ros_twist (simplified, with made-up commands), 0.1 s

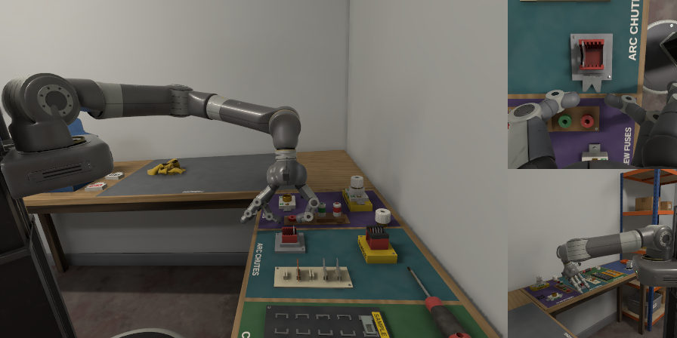R 537 -289 27, -20 -21 -96, -70 72 -1, 40, tips 0 -33 158, 30 124 157, 0 30 160, -30 122 159. Base. Camera 71 -812 414, 54 78 -30, 80 -59 -8

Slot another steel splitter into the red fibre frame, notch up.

twist: {linear: {x: -0.008, y: -0.004, z: -0.016}, angular: {x: 0.00, y: 0.00, z: 0.00}}
gripper: {position: 0.040}
thumb: {thumb_x: 0.000, thumb_y: 0.000, thumb_z: 0.000}
index: {index_x: 0.000, index_y: 0.000, index_z: 0.000}
middle: {middle_x: 0.000, middle_y: 0.000, middle_z: 0.000}
ring: {ring_x: 0.000, ring_y: 0.000, ring_z: 0.000}
cmd_vel: {linear: {x: 0.000, y: 0.000}, angular: {z: 0.00}}
